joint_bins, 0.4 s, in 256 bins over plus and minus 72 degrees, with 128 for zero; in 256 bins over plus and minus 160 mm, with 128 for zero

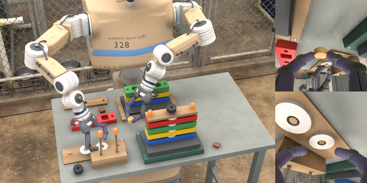R joints 101 40 -106 81 -51 11 -5, 545 -243 888, 31 37 -87, -77 64 0, 48, tips 0 -32 130, 0 32 130. L joints 106 -1 -107 86 -42 -1 27, 448 -97 920, 26 -51 -82, 90 44 0, 20, tips 0 18 146, 0 -19 146. Torso joints 445. Base. Camera 1748 -357 2168, -75 17 -64, 22 97 -1

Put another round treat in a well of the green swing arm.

128 128 128 128 128 128 129 96 128 128 128 128 128 128 144 142 137 157 124 136 132 11 128 127 128 128 129 128 128 128 128 128
